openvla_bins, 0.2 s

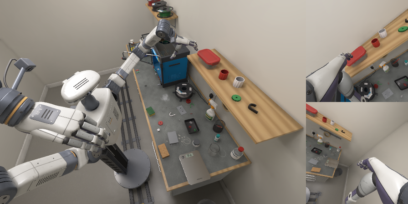R -182 90 369, 11 64 76, 99 -2 -12, 96, tips 15 -12 123, 21 106 124, 4 106 125, -13 107 122, -28 104 102. L 198 -297 883, 22 61 77, -94 33 0, 96, tips 15 36 106, 21 -130 107, 4 -130 108, -13 -131 105, -30 -124 85. Base. Camera 1176, -11 -64 -76

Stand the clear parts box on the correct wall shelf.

done
